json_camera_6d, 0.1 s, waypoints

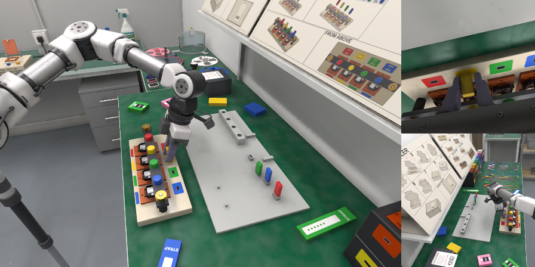R -95 62 709, -30 82 48, 29 56 -77, 23. Base. Camera 506, -2 -80 -59
{"arm": {"position": [-0.095, 0.062, 0.709], "rotation": [0.908, 0.097, 0.407, 0.287, 0.563, -0.775], "gripper": 0.023}, "base": [0.000, 0.000, 0.000]}

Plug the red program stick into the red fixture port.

{"arm": {"position": [-0.094, 0.050, 0.701], "rotation": [0.909, 0.096, 0.405, 0.288, 0.557, -0.779], "gripper": 0.023}, "base": [-0.001, 0.000, 0.000]}
